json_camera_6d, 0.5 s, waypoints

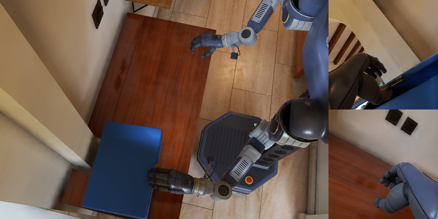R 156 -259 1338, -45 39 81, -87 -41 -28, 35, tips 15 22 124, 21 71 125, 4 72 125, -13 72 122, -28 74 109. L -32 234 1037, -86 3 51, 48 41 78, 40, tips 15 -20 124, 21 -74 125, 4 -74 125, -12 -75 122, -28 -77 110. Base. Camera 1233, 2 -37 -93
{"right": {"position": [0.156, -0.259, 1.338], "rotation": [-0.223, 0.824, -0.520, -0.865, -0.414, -0.284], "gripper": 0.035, "thumb": [0.015, 0.022, 0.124], "index": [0.021, 0.071, 0.125], "middle": [0.004, 0.072, 0.125], "ring": [-0.013, 0.072, 0.122], "little": [-0.028, 0.074, 0.109]}, "left": {"position": [-0.032, 0.234, 1.037], "rotation": [0.184, -0.910, 0.370, 0.477, 0.412, 0.776], "gripper": 0.040, "thumb": [0.015, -0.020, 0.124], "index": [0.021, -0.074, 0.125], "middle": [0.004, -0.074, 0.125], "ring": [-0.012, -0.075, 0.122], "little": [-0.028, -0.077, 0.110]}, "base": [0.000, 0.000, 0.000]}

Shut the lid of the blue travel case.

{"right": {"position": [0.156, -0.259, 1.338], "rotation": [-0.223, 0.824, -0.521, -0.865, -0.414, -0.284], "gripper": 0.035, "thumb": [0.015, 0.021, 0.124], "index": [0.021, 0.071, 0.125], "middle": [0.004, 0.071, 0.125], "ring": [-0.013, 0.072, 0.122], "little": [-0.027, 0.074, 0.110]}, "left": {"position": [-0.031, 0.240, 1.053], "rotation": [0.185, -0.910, 0.370, 0.478, 0.412, 0.776], "gripper": 0.040, "thumb": [0.016, -0.020, 0.124], "index": [0.021, -0.075, 0.125], "middle": [0.004, -0.075, 0.125], "ring": [-0.012, -0.074, 0.122], "little": [-0.028, -0.077, 0.110]}, "base": [0.000, 0.000, 0.000]}
